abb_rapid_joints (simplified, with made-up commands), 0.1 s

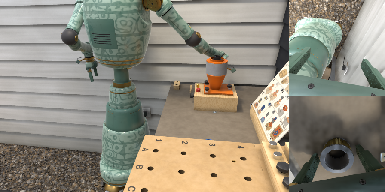R joints 24 36 -8 34 63 -73 -114, 363 -553 743, 1 1 -100, -97 -26 -1, 80. L joints -56 -10 16 128 39 -81 115, 44 266 816, 6 -10 -99, 91 40 1, 110. Torso joints 453. Base. Camera -1322 -885 1395, 81 44 -39, 46 -88 -4
T_ROB_R: MoveAbsJ [23.7,35.7,-7.6,34.0,63.0,-72.8,-114.0], v10, fine, tool0;
T_ROB_R: g_MoveTo 79.7;
T_ROB_L: MoveAbsJ [-56.0,-9.9,15.6,128.4,39.1,-81.2,114.9], v10, fine, tool0;
T_ROB_L: g_MoveTo 110.0;
Set_torso [453.1];
Set_base [0.0,0.0,0.0];

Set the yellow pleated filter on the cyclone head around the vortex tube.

T_ROB_R: MoveAbsJ [23.6,35.8,-7.6,34.3,63.0,-72.8,-113.9], v20, fine, tool0;
